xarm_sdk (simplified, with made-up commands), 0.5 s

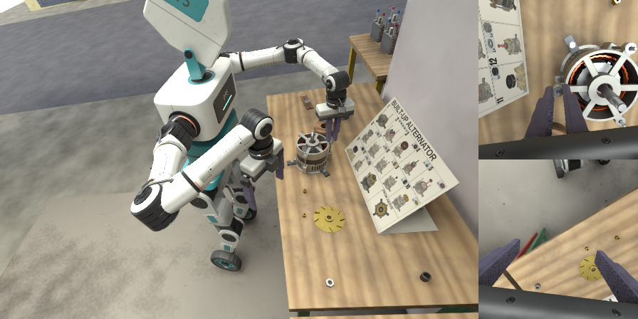R 359 -299 248, 0 0 -100, 40 91 0, 128. L 534 90 134, 0 0 -100, -92 -39 0, 16. Base. Camera 521 -756 887, -32 63 -71, 94 29 -16
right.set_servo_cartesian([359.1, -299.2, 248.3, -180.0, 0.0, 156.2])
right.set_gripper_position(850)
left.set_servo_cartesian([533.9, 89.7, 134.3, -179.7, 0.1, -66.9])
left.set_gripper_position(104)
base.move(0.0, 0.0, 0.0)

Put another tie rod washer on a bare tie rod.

right.set_servo_cartesian([359.2, -299.1, 248.3, -180.0, 0.0, 156.2])
left.set_servo_cartesian([533.6, 89.8, 126.9, -179.8, 0.0, -67.0])
left.set_gripper_position(204)
base.move(0.1, -0.1, 0.0)
